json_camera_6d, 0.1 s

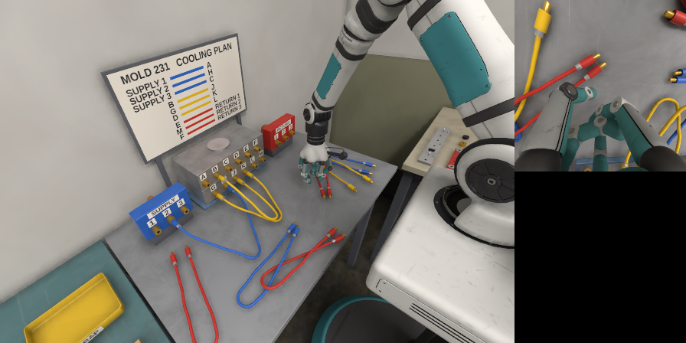R 212 24 896, 8 84 53, -100 8 3, 28, tips 0 -22 147, -13 5 120, 13 18 147, -13 18 147, 20 6 93. Base. Camera 678, -9 -77 -63
{"arm": {"position": [0.212, 0.024, 0.896], "rotation": [0.018, 0.529, -0.848, -0.996, 0.079, 0.028], "gripper": 0.028, "thumb": [0.000, -0.022, 0.147], "index": [-0.013, 0.005, 0.120], "middle": [0.013, 0.018, 0.147], "ring": [-0.013, 0.018, 0.147], "little": [0.020, 0.006, 0.093]}, "base": [0.000, 0.000, 0.000]}

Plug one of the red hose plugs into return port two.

{"arm": {"position": [0.235, 0.024, 0.895], "rotation": [-0.004, 0.523, -0.853, -0.997, 0.065, 0.044], "gripper": 0.028, "thumb": [0.000, -0.022, 0.147], "index": [-0.016, 0.005, 0.116], "middle": [0.013, 0.017, 0.147], "ring": [-0.012, 0.018, 0.147], "little": [0.020, 0.006, 0.094]}, "base": [0.000, 0.000, 0.000]}
